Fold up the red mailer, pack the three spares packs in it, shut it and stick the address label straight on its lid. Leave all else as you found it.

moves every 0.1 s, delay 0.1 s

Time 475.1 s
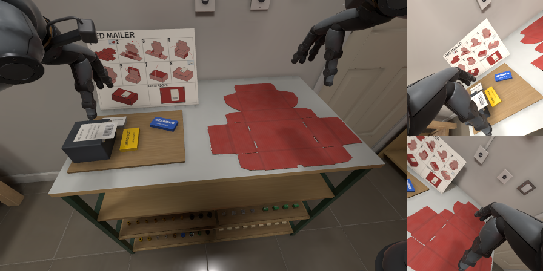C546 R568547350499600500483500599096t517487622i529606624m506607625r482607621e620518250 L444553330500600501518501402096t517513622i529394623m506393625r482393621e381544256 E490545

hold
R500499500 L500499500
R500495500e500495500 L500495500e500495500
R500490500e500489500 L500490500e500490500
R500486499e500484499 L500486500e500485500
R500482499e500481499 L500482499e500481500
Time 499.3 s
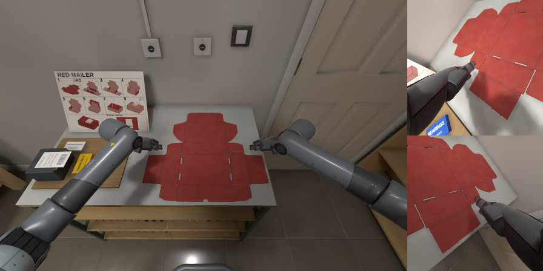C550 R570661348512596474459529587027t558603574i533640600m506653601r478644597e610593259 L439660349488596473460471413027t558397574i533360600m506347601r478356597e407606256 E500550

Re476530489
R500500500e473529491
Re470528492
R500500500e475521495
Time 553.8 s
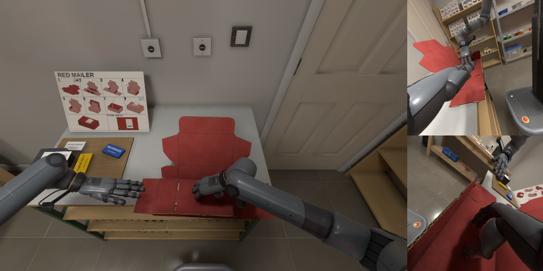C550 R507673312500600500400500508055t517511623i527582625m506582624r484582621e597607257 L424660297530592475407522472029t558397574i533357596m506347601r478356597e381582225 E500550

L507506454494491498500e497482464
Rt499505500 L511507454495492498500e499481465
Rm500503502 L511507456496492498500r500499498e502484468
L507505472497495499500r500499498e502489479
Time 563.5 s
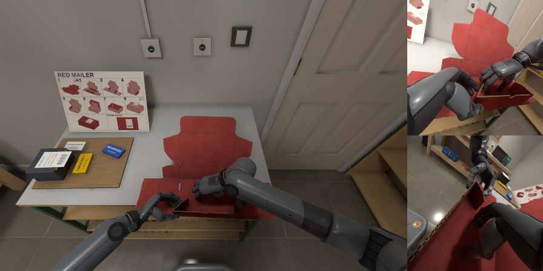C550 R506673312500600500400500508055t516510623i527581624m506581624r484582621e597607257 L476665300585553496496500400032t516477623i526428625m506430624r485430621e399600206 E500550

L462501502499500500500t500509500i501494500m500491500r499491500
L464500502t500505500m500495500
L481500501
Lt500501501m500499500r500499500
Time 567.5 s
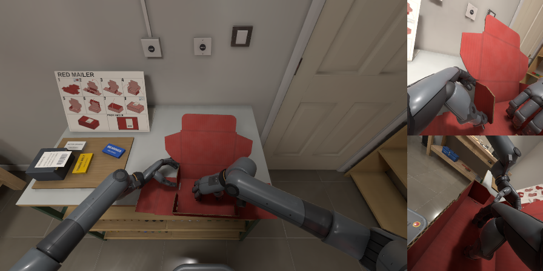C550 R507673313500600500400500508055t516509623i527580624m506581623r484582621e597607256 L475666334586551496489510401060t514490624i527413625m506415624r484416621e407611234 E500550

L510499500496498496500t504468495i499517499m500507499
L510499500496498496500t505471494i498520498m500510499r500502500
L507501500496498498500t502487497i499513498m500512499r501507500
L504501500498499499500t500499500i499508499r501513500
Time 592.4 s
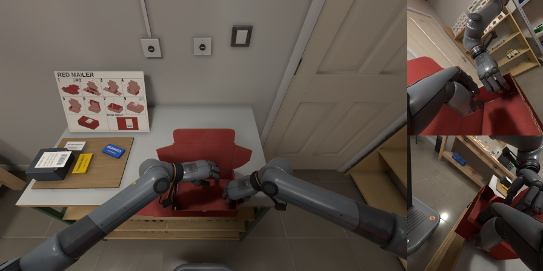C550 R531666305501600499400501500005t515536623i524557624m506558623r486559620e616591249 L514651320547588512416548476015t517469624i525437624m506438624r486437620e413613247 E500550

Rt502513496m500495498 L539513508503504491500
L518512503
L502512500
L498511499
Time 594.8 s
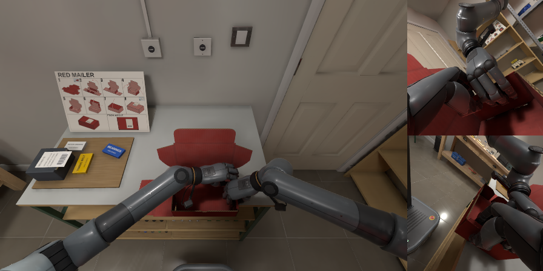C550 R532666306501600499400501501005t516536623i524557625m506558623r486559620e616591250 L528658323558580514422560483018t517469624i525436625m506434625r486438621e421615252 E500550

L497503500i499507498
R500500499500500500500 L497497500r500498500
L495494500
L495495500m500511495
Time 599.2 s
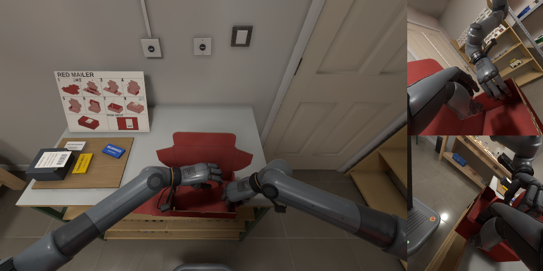C550 R530666303500600499400500500008t516535623i525560625m506559624r486558620e616591248 L507648315556582513420557481028t517475624i526431624m506431625r485431621e403607241 E500550

R499499500500502500500t500494500i501506500m500506500r499506500 L463499490500504500500
R499497500500502500500t501493500i501507500m500509500r499507500 L461499490499503500500t500503500i500498500m500498500r500498500
R499486500t501493500i500505500m500506501 L456500491499503500500t500504500i500497500m500497500r500497500
R500473500t500497500i500501500m500501501 L451501492t500503500m500498500
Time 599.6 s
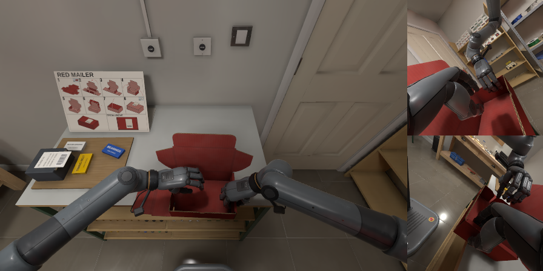C550 R530661303500600499400500503022t517528624i525566625m506567625r486565620e616590248 L486648310556582510419557485034t517479624i526428624m506428625r485428621e395601233 E500550

R500467500 L448502493t500505500i500496500m500496500r500495500
R498470501r500500501 L448503493500501500500t500502500i500498500m500498500r500498500
R492482507 L448503493500502500500t500505500i500495500m500495500r500495500e489485486
R486494512500501500500t500503500i500497500m500497500r500498500 L447502493t500502500i500498500m500498500r500498500
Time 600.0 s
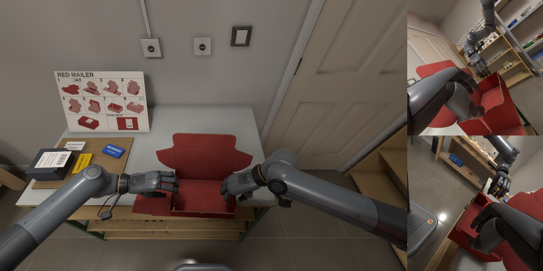C550 R528651305500600499400500503022t516528623i525565625m506565625r486566621e618587250 L466649307556582509419557487041t517482624i526425625m506425625r485424621e390595225 E500550

R483500515500502500500t501504499i500497499m500498499 L447503494499501500500t500506500i501494500m500494500r499494500
R482500516t500502500i500497500m500497500r500497500 L448505492t500502500i500498500m500498500r500498500
R483500516500501500500t500501500m500499500r500496500 L451513485500498496500t500506500i501494500m500494500r500495500
R483501514t501509498i500494499m500497499 L455521479502495493500t500502500i500498500m500498500r500499500
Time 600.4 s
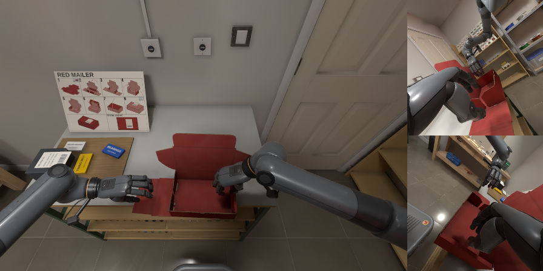C550 R521651311500600499400500505016t517530623i525562625m506563625r486562621e612592256 L444651303558581510421559486050t517486624i527420625m506420625r484420621e388592218 E500550

R485507511500501500500t500501500i500498500m500498500 L457524477502494492500t500506500i500495500m500495500r500495500e508506483
R487513509t500502499i500497499 L458525477501494492500t500502500i500499500m500498500r500498500e508507490
R489522507501501500500t501509497i500494498m500496499 L461529480501494492500t500505500i500495500m500495500r500495500e509511498
R491529504t500499501i500499500m500499500 L467533485501495493500
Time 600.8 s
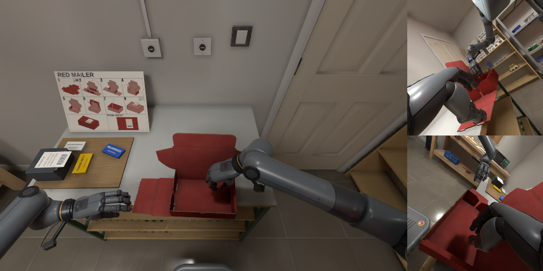C550 R515657316501600499400501506006t517536622i524557624m506560624r486560621e606596261 L426662294567572518430569481059t516491624i527416625m506415625r484415621e392595213 E500550

R492532502t500504499i500498499m500498499 L479541495
R493531502t499494502i500505501m500502500 L491547503500499500500
R496526502t499496501 L498541505
R499520501t500494502i500506502m500504501r500502500 L500531504
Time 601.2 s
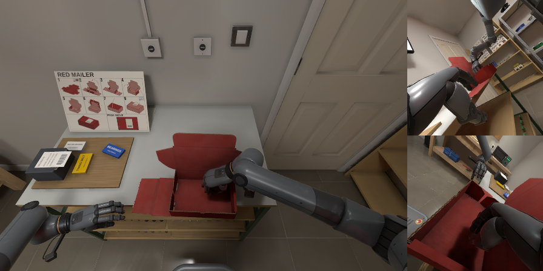C550 R512670316501600499400501506009t517535623i525559624m506560624r486560621e601601261 L421679293569569520434572480065t516494624i527413625m506413625r484413621e398604224 E500550

R500517499i500503501 L500525502
R501515499 L501523501
R502512499 L500514501
R502513499499500500500 L500505502
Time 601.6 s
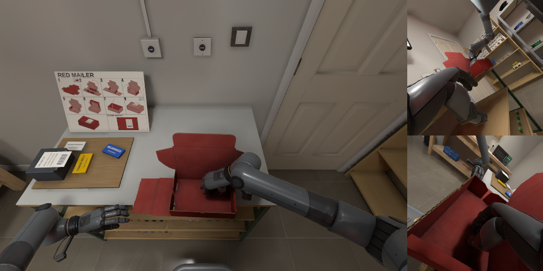C550 R511673318501600500400501506014t517531624i525561625m506563625r486562621e600602262 L421688294569570520433572480065t516494624i527413625m506413625r484413621e402608235 E500550

Ri500502500
Rt499500500 L500501502
hold
L502500502
R502512499 L516497502500503499500
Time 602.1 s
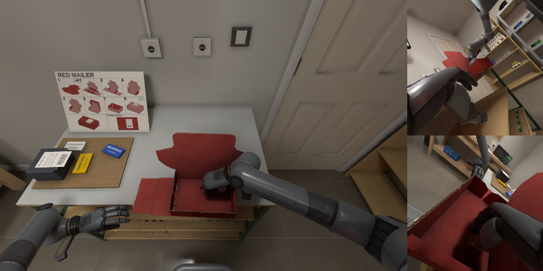C550 R511673318501600500400501506015t517531623i525562624m506563625r486562621e600602262 L421688294568570520433571480065t516494624i527413625m506413625r484413621e402608235 E500550

Ri500502501m500499500 L529493502500506499500e499499489
L530484503500506499500
L527474503500506499500
Ri500503501 L524469507500506497500
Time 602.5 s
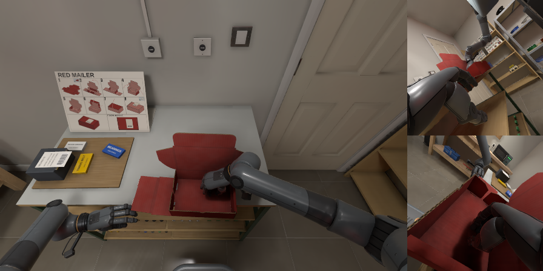C550 R511673317501600500400501506014t517531623i525561624m506562624r486562621e599602262 L432683294571569515432572485064t516494624i527413625m506413625r484413621e401607228 E500550

L524470511500507496500t500498500i500503500m500502500r500502500
Rm500501500 L523470514500508496500t500495500m500501500
Ri500504501 L522470514499508497500t501489499i500506500m500503499
L522469514499507498500t500499500i500501500m500500499e493495505
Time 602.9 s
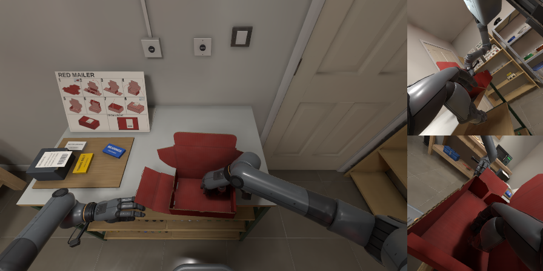C550 R511673318501600500400501507015t517531623i525561624m506562624r486562621e600602262 L442670298575566508435575493059t517490624i527415625m506415625r484415621e399605227 E500550

L522469513499506499500t500503500i500499500m500499500e493494505
L525473514500506499500e496497508
L528479515500506499500t500501500i500501500m500499501r500502500
L531484517500505500500
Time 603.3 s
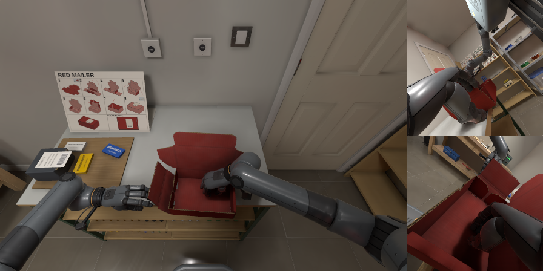C550 R511673318501600500400501507015t517531623i525562624m506563624r486562621e600602262 L452657303576565500435576499058t517491624i527416625m506416624r484415621e398604230 E500550

L531487517500504500500t500499500i500501500
Ri500504501 L520493511m500501500
L506498504
Rt499500501
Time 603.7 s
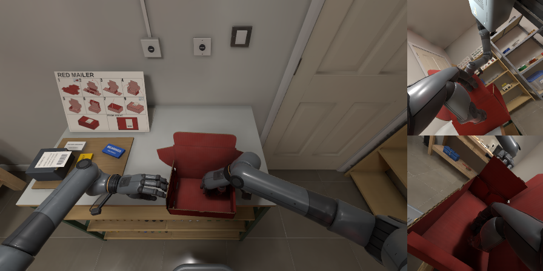C550 R511673318500600500400500507015t517531623i525562624m506563624r486562621e599602262 L462652307576565496435576503056t517490624i527418625m506417625r484417621e399606234 E500550

hold
hold
hold
L500502503i500498500
Rt499499500 L500502504
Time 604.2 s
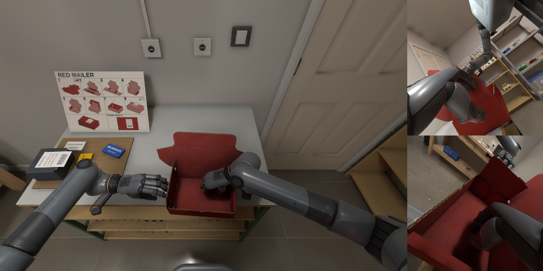C550 R511673318501600500400501506014t517532624i525563625m506563624r486562621e599602262 L462652307576565497435576502056t517490624i527418625m506417625r484417621e399606234 E500550

hold
hold
Rt499499500
Li500499501
L506500502499501500500
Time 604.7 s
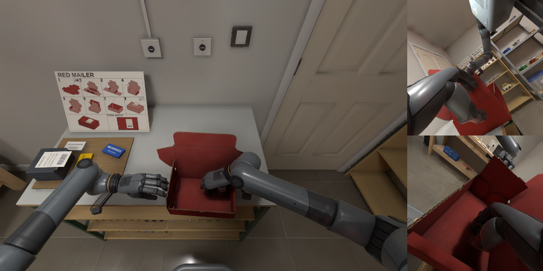C550 R511673318501600500400501506015t516531623i525562625m506563624r486562621e600602262 L462653308576565497435576503057t517490624i527417625m506417625r484417621e399606235 E500550

L516499502499502500500
Rt500499501 L522500502500502501500
L524502501500501503500
L522507500500501508500i500498499
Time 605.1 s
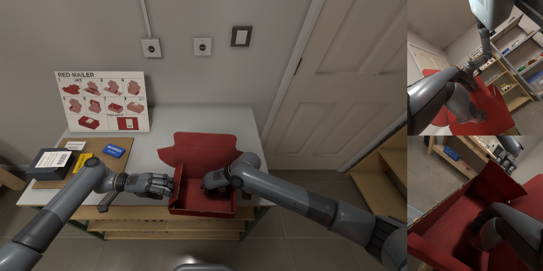C550 R512673318501600500400501506015t517531624i525562625m506563624r486562621e600602262 L470653308575566494434575504056t517490624i527418625m506417625r484417621e401607236 E500550

L519511500501500513500
L514511500501500516500e491492503
L509509501501500516500m500498500
L505508501501500515500i500501500
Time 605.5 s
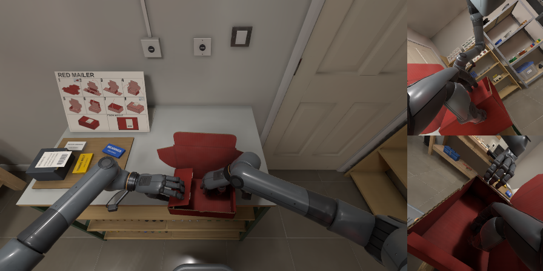C550 R512673318501600500400501506015t517531624i525562625m506563624r486562621e600602262 L476658308557582495418557505057t517490624i527416624m506417624r484417621e399605237 E500550

L504508501501500513500
L504508501501500514500t500496500i500502500m500501500r500505500
L504508501501500516500t500492500i500504500m500502500r501506500
L503507501501501516500
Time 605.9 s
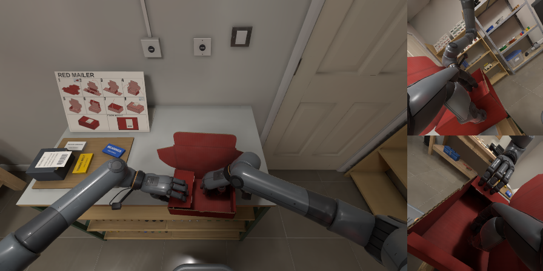C550 R511673318501600500400501506015t517532624i525563625m506563624r486562621e600602262 L477661307540592497409540506054t517488624i527418624m506417624r485421621e395602239 E500550

Rt500498500 L503507501501501516500i500504500m500503500r500503500
L503507501500500514500t501495500m500504500r500502500
L502506501500500511500t501495500i500503500m500504500r500502500
L501506501501500509500t501494499i500503500r500503500
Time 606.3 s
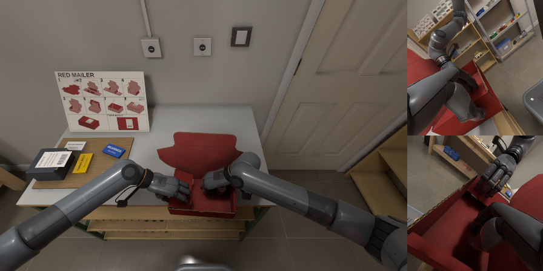C550 R511673318501600500400501506015t517531623i525562624m506563624r486562621e600602262 L477663307520598498402520507048t517485624i526422624m506420624r485424621e394599243 E500550

L500506501501500508500t500494499m500503500
Ri500503502 L500506501500500508500t500494499i500503500m500503500r500503500
L500506501500500509500m500503500
L500506502500500508500
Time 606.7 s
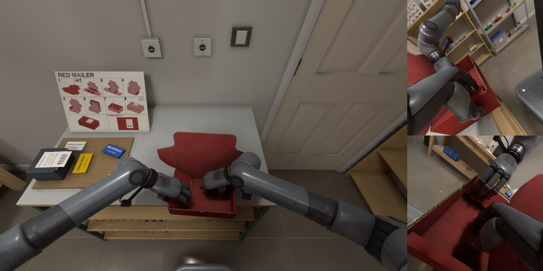C550 R511673318500600500400500506015t516530623i525561625m506563624r486562621e600602262 L476664307508600499401508507042t517482623i526425624m506423624r485427621e395599246 E500550

Rt501500501i500505501 L499506502500500505500t501495500i500502500m500502500r500502500
Rt501501501 L498505501i500503500m500502500
Ri500506501 L497505501499500502500t500495500m500502500
L497505502499500503500t500495500i500503500m500502500r500502499
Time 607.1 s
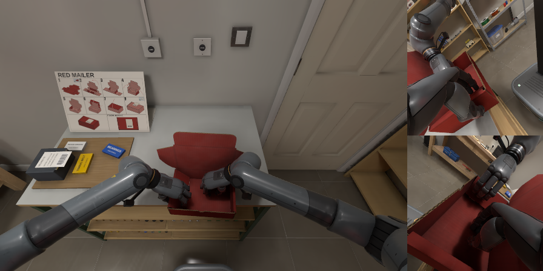C550 R511673318500600500400500506014t517532624i525562625m506563624r486562621e599602262 L475666307502600500400502507037t517479623i526426624m506425624r485428621e395599246 E500550

L497505502500500503500i500503500m500502500
Rt501499500 L497504501t500496500i500504500m500503500
L497503501m500503500
L497502502t500496500i500504500m500503500
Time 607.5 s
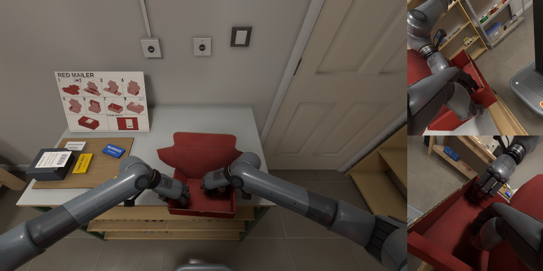C550 R511673318500600500400500506015t517531624i525562625m506563624r486562621e599602262 L475666307500600500400500507032t517476623i526428625m506427624r485429620e395599246 E500550

L497501502t500496499i500505499m500503499
L497501502t500496499i500505499m500504499
L497501502i500506499
Ri500505500 L497501502t500497500
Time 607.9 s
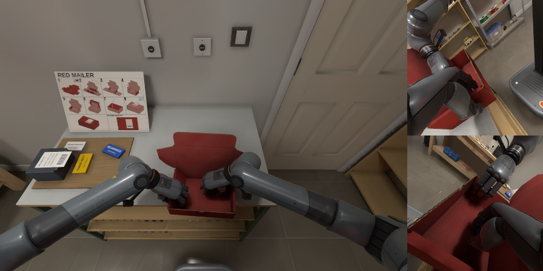C550 R511673318500600500400500506015t517531624i525562625m506563624r486562621e599602262 L474666307500600500400500507027t517473623i526430625m506430624r485430620e394599246 E500550

L497500502t500497500i500505499m500503500
Lt500497500i500505499m500503500
Rt501498501i500503501 Lt500496499i500506499m500504500
Rt501501500i500501500m500499500 L498501502499500496500t500495499i500507499m500504499
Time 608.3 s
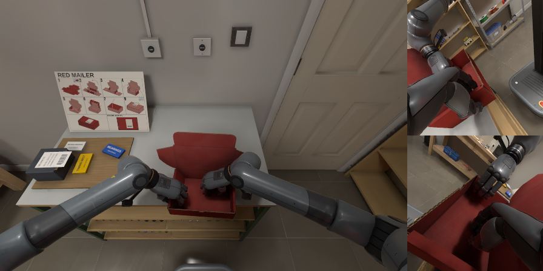C550 R511673318501600500400501506015t517532623i525564624m506563624r486562621e599602262 L473666308500600500400500507023t517471623i525432624m506431624r485430620e394599246 E500550

Rt501506499i500498500m500498500 L497500502498500489500t500494499i500507499m500505499
Rt501508498i500496499m500498499 L497500502498500483500t501493499i500507499
L497500502499500482500t501491498i500507498m500504499r500501500
Rt501507498 L498500502499500486500t501490497i500507498m500504499
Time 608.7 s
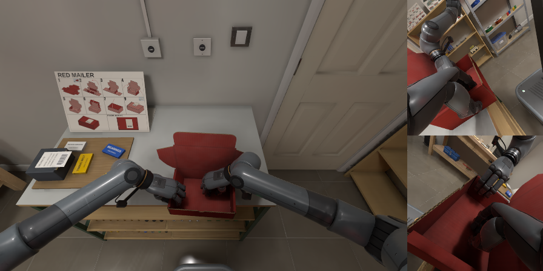C550 R512673318501600500400501506012t517533623i525562624m506561624r486562621e600602262 L473666308520598498402521507018t516469623i525435624m506434624r485430620e393599243 E500550

Ri500499500 L500500502499500492500t501489497i500508498m500504499
Rt501505499 L501501502500500502500t501488497m500504499r500501500
L503501501501500511500t501487497i500508498m500504499
Rt501506499 L503501501501500517500t501485496i500509498m500505499r500501500
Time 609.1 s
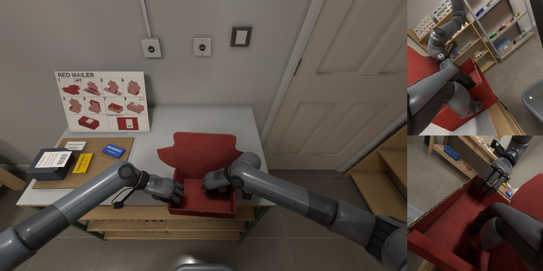C550 R512673318501600500400501506011t517533623i525560623m506560623r486562621e600602262 L473666308519598498402520507017t516469623i525436624m506436624r485431620e393598243 E500550

L503501501501500519500t501484495i500510497r500501500
Rt501505499 L502502502501500515500t502481494i499510497m500505498r500501500
L500502502t502480493r500502500
Lt502478493i499510497m500505499
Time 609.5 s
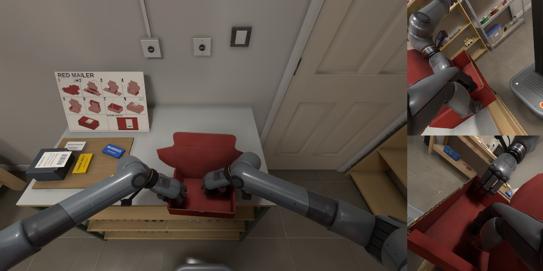C550 R512673318501600500400501506010t517534622i525560624m506560623r486562621e599602262 L473666308500600499400500507016t516470623i525438624m506437623r486433620e393598247 E500550

hold
Lt502476492i499511497r500502500
Lt503476491
Lt503475490i499512496m500506498r500502500
hold
Lt503474490i499513496m500507498r500502500
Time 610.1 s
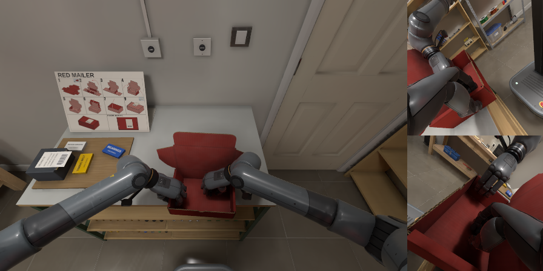C550 R512673318501600500400501506010t517533622i525560623m506560623r486562621e599602262 L473665308500600500400501507016t516469624i525437624m506437624r486437620e393598247 E500550

Lt502480493i500509498m500505499
Lt501484495i500507498m500504499
Lt501492498i500504499m500502500
Lt500499500i500501500m500501500r500499500
Lt500501500i500499500m500499500
Lm500498500r500498500
Li500499500r500499500
Lr500501500
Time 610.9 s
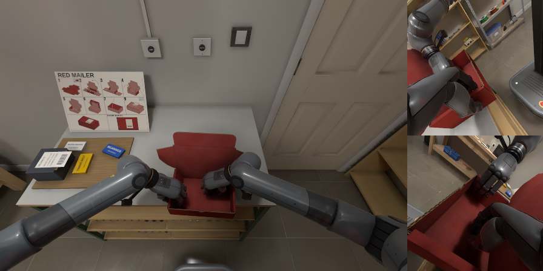C550 R512673318501600500400501506010t517534622i525560623m506560623r486562621e599602262 L473666308500600500400500507020t516472624i525435624m506435624r486435620e393598247 E500550

L500506501500500503500r500501500
L502512501500500506500
L502513502500500506500
L500509501i500502499m500501499
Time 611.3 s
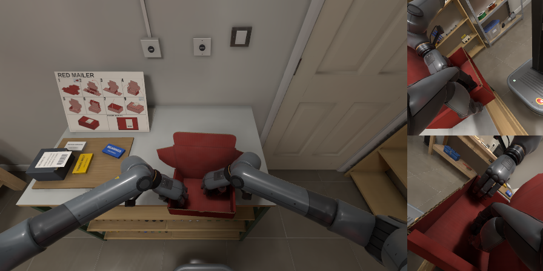C550 R512673318501600500400501506010t517534622i525560624m506560623r486562621e599602262 L474669308494600500400494507023t516474624i525434624m506434624r486435620e395599249 E500550

Lt500497499i500503499
Lm500502500
Lt502488497m500501500
L498503501499500501500t503478494i499509498m500503500r500501500
Lt504469489i499514496m500506498r500503499
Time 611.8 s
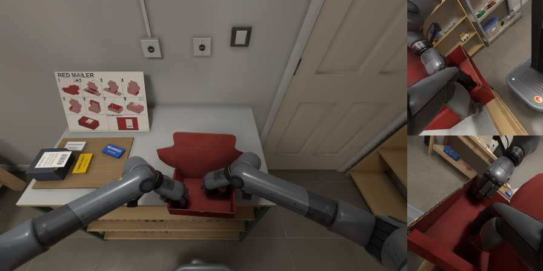C550 R512673318501600500400501506010t517534622i525560623m506560623r486562621e599602262 L474669308493600500400493507022t516472624i525434624m506434624r486435621e395599249 E500550

Lt504469488i499516495m500508497r500504499
hold
hold
L500503501t505470488
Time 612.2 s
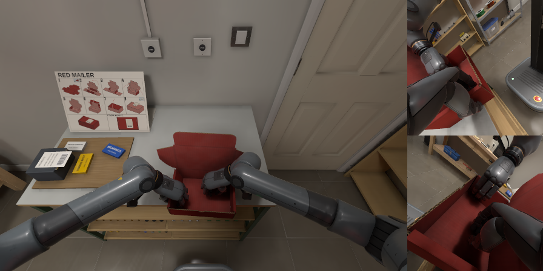C550 R512673318501600500400501506011t517533622i525560623m506560623r486562621e599602262 L474669308493600500400493507019t516470623i525435624m506435623r486436620e395599249 E500550

hold
hold
hold
hold
